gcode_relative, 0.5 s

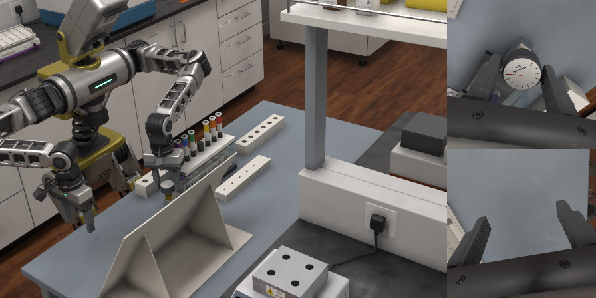R 380 -380 122, 0 0 -100, -100 0 0, 80. L 426 -83 83, 0 0 -100, -91 -41 0, 49. Base. Camera 1506 -1112 1071, -55 66 -51, 79 60 -7

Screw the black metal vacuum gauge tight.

T1 G91 G1 X0.0 Y0.0 Z0.0 A0.0 B0.0 C0.0 S80.7
T2 G91 G1 X0.0 Y0.0 Z0.0 A0.0 B0.1 C1.8 S38.3
